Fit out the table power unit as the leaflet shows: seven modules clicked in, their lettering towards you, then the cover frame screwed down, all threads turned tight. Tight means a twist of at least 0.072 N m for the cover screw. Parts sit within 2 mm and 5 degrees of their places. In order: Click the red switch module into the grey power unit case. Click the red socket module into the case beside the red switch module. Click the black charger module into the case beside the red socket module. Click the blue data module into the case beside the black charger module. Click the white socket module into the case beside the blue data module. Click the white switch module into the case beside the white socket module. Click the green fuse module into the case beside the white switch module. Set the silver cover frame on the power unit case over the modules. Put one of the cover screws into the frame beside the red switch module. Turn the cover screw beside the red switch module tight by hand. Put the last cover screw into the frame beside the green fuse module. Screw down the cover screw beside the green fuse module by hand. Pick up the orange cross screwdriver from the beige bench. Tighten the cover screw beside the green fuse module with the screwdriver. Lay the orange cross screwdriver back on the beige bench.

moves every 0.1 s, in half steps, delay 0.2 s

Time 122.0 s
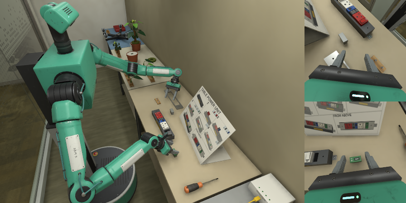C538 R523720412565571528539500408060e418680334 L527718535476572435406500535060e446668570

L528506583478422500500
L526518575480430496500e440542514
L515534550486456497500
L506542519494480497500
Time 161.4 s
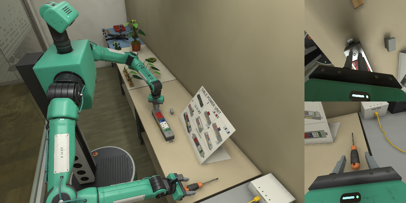C538 R538725357578556527533499405060e411663318 L498724504500600500600500491016e447656582

L498500502502386500500
L498500502500386500500
L498500502500386498500
L496498502502386500500
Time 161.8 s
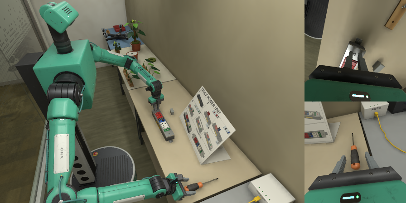C538 R538725357578556527533499405060e411663318 L498724504500600500571500571016e443663580

L496498500502386500500
L498500500502386500500e482532482
L498500502502386500500
L498498502502386498500
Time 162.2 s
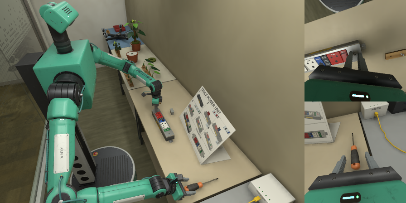C538 R538725357578556527533499405060e411663318 L498724504500600500491500600016e438670577

L498500502502386498500
L498500502500386500500e479538474
L498500500500386500500
L498498502502386498500
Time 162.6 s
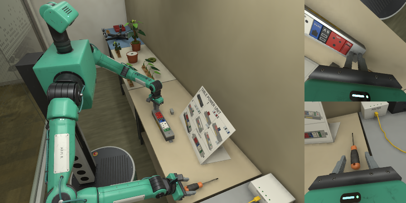C538 R538725357578556527533499405060e411663318 L498724504500600500418500557016e433679572

L498498502502394500500
L498500502502434500500
L498500500502476498500
hold
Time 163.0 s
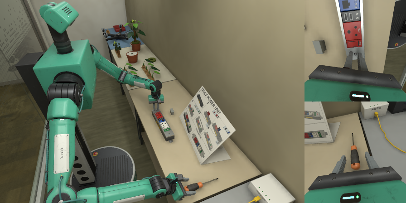C538 R538725357578556527533499405060e411663318 L498724504500600499402499481016e428687564

L498498502
L498498502500510500484e507490507
L498498502498550500500e518476522
L500498502498592500500
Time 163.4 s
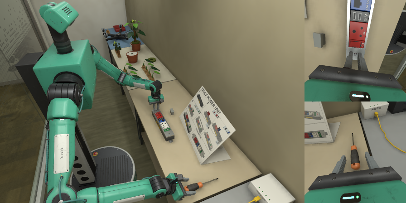C538 R538725357578556527533499405060e411663318 L498724504500600500403500477016e428686565

L500498502498610500500
L500498502498614500500
L500498502500616500500e531454531
L500498502500616500500
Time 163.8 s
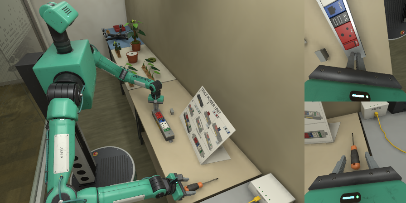C538 R538725357578556527533499405060e411663318 L498724504500600499410500543008e433679572

L500498502498616500500
L500498502498616500500
L500496504498616500500
L500496504498616498500e524458519
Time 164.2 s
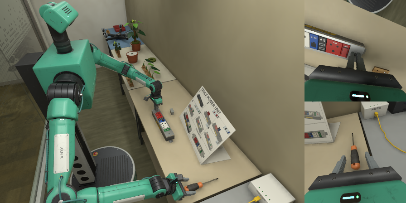C538 R538725357578556527533499405060e411663318 L498724504500600500475500597008e439670577

L500496504498614498500
L500496504500614500500
L500496504500616500500
L500496504498616498500
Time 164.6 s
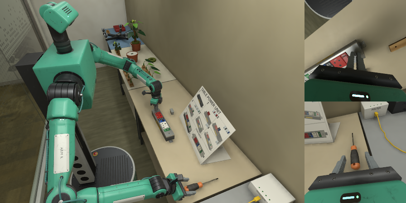C538 R538725357578556527533499405060e411663318 L498724504500600499558501581008e443662580

L500496504498616498500e523460508
L500496504500616498500
L502496504500614498500
L502496504500614498500
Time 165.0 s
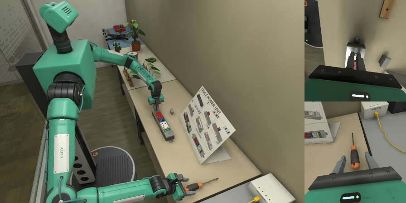C538 R538725357578556527533499405060e411663318 L498724504500600499600500507008e447654582

L502496504500616498500
L502496504498616498500
L502496502498616498500e520464500
L502496502500616498500
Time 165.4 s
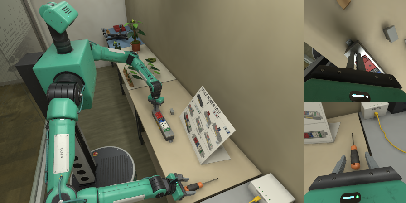C538 R538725357578556527533499405060e411663318 L497724504500600500570500428008e451649583

L502494502500616498500
L504494502498608498500
L504494502498566498500
L504494502498524498500
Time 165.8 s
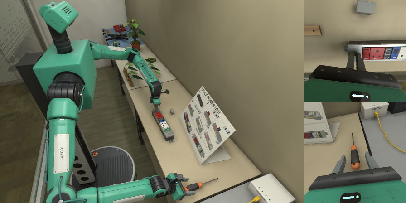C538 R538725357578556527533499405060e411663318 L497724504500600500490500400008e454642583

hold
L502494502500500498500
hold
L498498502500500500500
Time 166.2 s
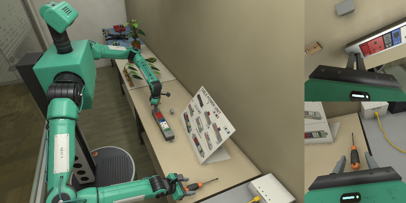C538 R538725357578556527533499405060e411663318 L497724504499600500471500404008e454641583

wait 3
L500496502500450498510
L502496502502402498508
L502496502502386500500
L500498500500386500500
L498498502502386500500
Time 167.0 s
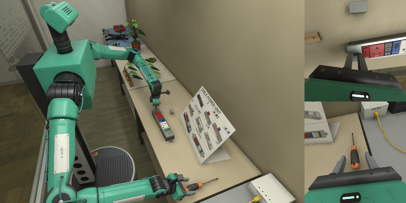C538 R538725357578556527533499405060e411663318 L498724504500600500518500402016e452646583

L496500502502386500500e488526497
L496500502502386500500
L498498502502386500500
L498498500502386498500
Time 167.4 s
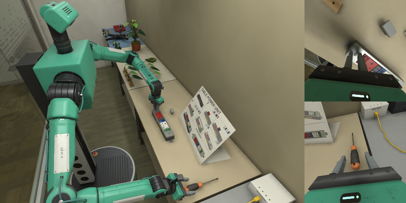C538 R538725357578556527533499405060e411663318 L498724504500600500587500450016e449652583

L498500502502386498500
L498500502500386500500
L498500502500386500500e485528490
L498498502502386500500
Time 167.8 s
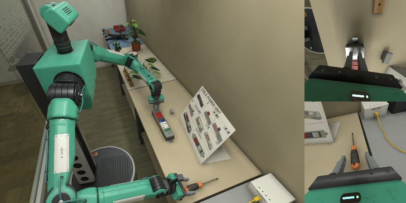C538 R538725357578556527533499405060e411663318 L498724504500600500594500534016e445659581

L500498502502386500500
L498500502502384500500
L496500500502386500500
L496500500500386498500
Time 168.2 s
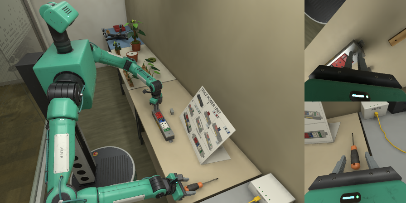C538 R538725357578556527533499405060e411663318 L498724504500600500534500594016e441666579

L498498502500386498500e480534484
L498498502502386500500
L498500502502386500500
L498500502502386500500
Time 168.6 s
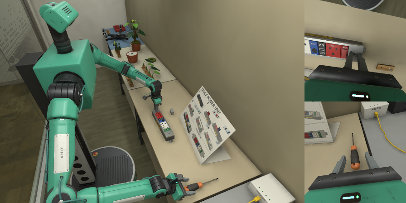C538 R538725357578556527533499405060e411663318 L498724504500600500450500587016e436675575

L498498502502386498500e477536469
L498500502502386498500
L498500500502394500500
L498500500502434500500
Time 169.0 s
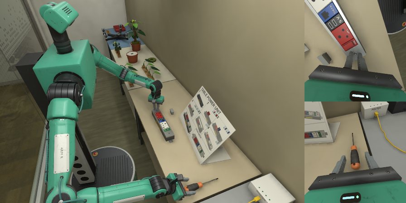C538 R538725357578556527533499405060e411663318 L498724504500600500401500517016e430683568

L498498502500478498500
hold
L498498502500500500500
hold
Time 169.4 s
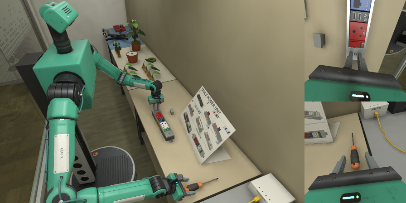C538 R538725357578556527533499405060e411663318 L498724504500600500403500477016e427687565

L500498500500508500484
L498498502500550500500e518478522
L500498502498592498500
L500498504498610500500
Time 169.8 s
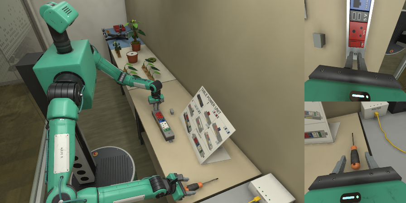C538 R538725357578556527533499405060e411663318 L498724504500600500401500484008e429685566

L500498502498614500500
L500498502498616500500e529456531
L500496502498616500500
L500496504498616500500
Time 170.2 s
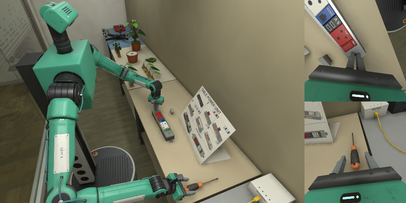C538 R538725357578556527533499405060e411663318 L498724504500600500421500562007e435676573

L500496504498616498500
L500496504500616498500e526458519
L500496504500614498500
L500496504500614500500
